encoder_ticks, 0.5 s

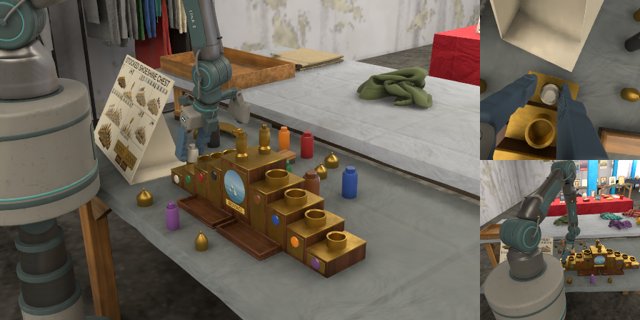R joints 21 52 119 42 27 18, 427 -71 797, -8 35 -93, 98 19 -1, 40. Torso joints 252. Base. Camera -52 -1373 1340, 39 84 -38, 90 -43 -3
2284,2644,3399,2524,2352,2252,40,252,0,0,2048

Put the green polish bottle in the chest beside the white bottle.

2283,2542,3424,2440,2412,2349,40,252,0,0,2048
